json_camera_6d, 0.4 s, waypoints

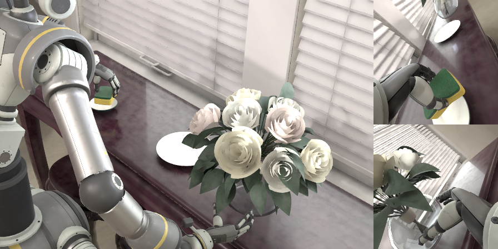R 126 232 1397, 30 -61 73, 95 18 -24, 81, tips 13 -10 103, 18 89 104, 3 90 105, -11 90 102, -24 88 86. L -303 -117 1922, -2 84 55, -98 -13 16, 49, tips 14 -9 105, 17 -72 106, 3 -69 105, -11 -67 102, -23 -67 92. Camera 1725, 2 -84 -55
{"right": {"position": [0.126, 0.232, 1.397], "rotation": [-0.009, -0.770, -0.638, 0.954, 0.184, -0.236], "gripper": 0.081, "thumb": [0.013, -0.010, 0.103], "index": [0.018, 0.089, 0.104], "middle": [0.003, 0.090, 0.105], "ring": [-0.011, 0.090, 0.102], "little": [-0.024, 0.088, 0.086]}, "left": {"position": [-0.303, -0.117, 1.922], "rotation": [-0.201, 0.532, -0.822, -0.979, -0.127, 0.158], "gripper": 0.049, "thumb": [0.014, -0.009, 0.105], "index": [0.017, -0.072, 0.106], "middle": [0.003, -0.069, 0.105], "ring": [-0.011, -0.067, 0.102], "little": [-0.023, -0.067, 0.092]}}

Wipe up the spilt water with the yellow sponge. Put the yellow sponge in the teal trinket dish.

{"right": {"position": [0.126, 0.232, 1.397], "rotation": [-0.009, -0.770, -0.638, 0.954, 0.184, -0.236], "gripper": 0.081, "thumb": [0.013, -0.010, 0.103], "index": [0.018, 0.089, 0.104], "middle": [0.003, 0.090, 0.105], "ring": [-0.011, 0.090, 0.102], "little": [-0.024, 0.088, 0.086]}, "left": {"position": [-0.317, -0.129, 1.946], "rotation": [-0.204, 0.532, -0.822, -0.979, -0.129, 0.159], "gripper": 0.034, "thumb": [0.013, -0.014, 0.104], "index": [0.017, -0.071, 0.106], "middle": [0.003, -0.067, 0.105], "ring": [-0.011, -0.065, 0.102], "little": [-0.023, -0.068, 0.092]}}
